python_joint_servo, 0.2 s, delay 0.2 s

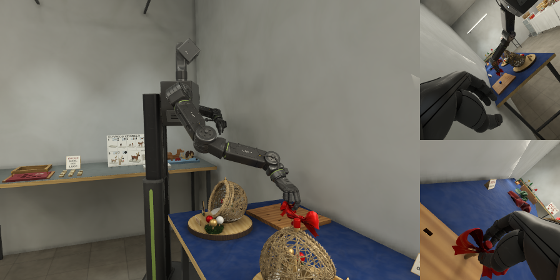R joints 31 38 -34 57 5 -57 75, 572 -487 92, 4 -11 -99, 58 -81 11, 17, tips 13 25 104, 20 54 105, 5 54 105, -8 35 50, -18 34 46. L joints 94 125 -114 126 -39 62 87, 242 332 327, 14 -40 -91, -31 85 -42, 22, tips 12 -22 104, 20 -56 106, 5 -57 105, -8 -34 56, -18 -33 50. Torso joints 875. Base. Camera 372 -1632 473, -10 99 -10, 99 10 -2
right.servo_j([0.542, 0.663, -0.597, 0.994, 0.083, -1.004, 1.305])
right.gripper.move(0.017)
right.move_thumb(0.013, 0.025, 0.104)
right.move_index(0.020, 0.054, 0.105)
right.move_middle(0.005, 0.054, 0.105)
right.move_ring(-0.008, 0.035, 0.050)
right.move_little(-0.018, 0.034, 0.046)
left.servo_j([1.645, 2.180, -1.996, 2.198, -0.678, 1.089, 1.519])
left.gripper.move(0.022)
left.move_thumb(0.012, -0.022, 0.104)
left.move_index(0.020, -0.056, 0.106)
left.move_middle(0.005, -0.057, 0.105)
left.move_ring(-0.008, -0.034, 0.056)
left.move_little(-0.018, -0.033, 0.050)
torso.move(0.875)
base.move(0.000, 0.000, 0.000)

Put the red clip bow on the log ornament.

right.servo_j([0.536, 0.682, -0.587, 1.040, 0.098, -1.037, 1.293])
right.gripper.move(0.002)
right.move_thumb(0.013, 0.029, 0.103)
right.move_index(0.019, 0.052, 0.105)
right.move_middle(0.005, 0.052, 0.104)
right.move_ring(-0.008, 0.034, 0.051)
left.move_index(0.020, -0.057, 0.106)
left.move_ring(-0.008, -0.034, 0.055)
